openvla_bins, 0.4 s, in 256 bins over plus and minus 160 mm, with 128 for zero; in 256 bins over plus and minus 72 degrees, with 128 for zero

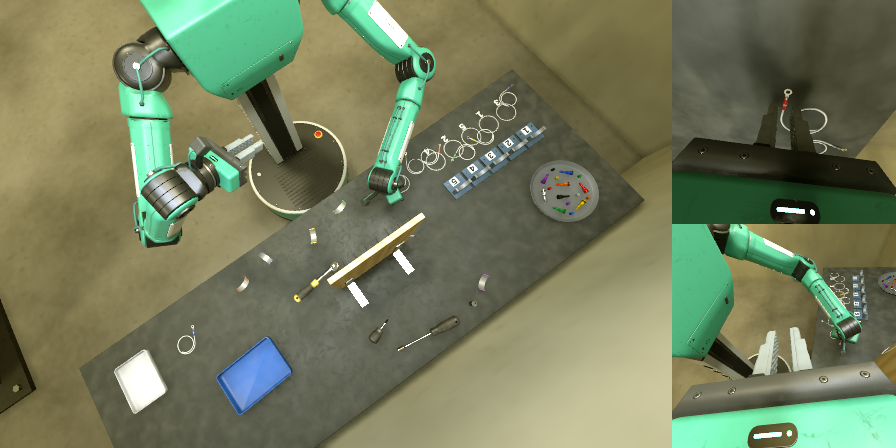R -180 -174 705, 57 -58 58, 80 57 -20, 16. L 221 -115 1195, 38 9 92, -37 -90 24, 16. Base. Camera 1183, -8 -22 -97

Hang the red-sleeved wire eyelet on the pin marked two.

128 128 128 128 128 128 37 129 129 134 128 128 129 37 128 128 128
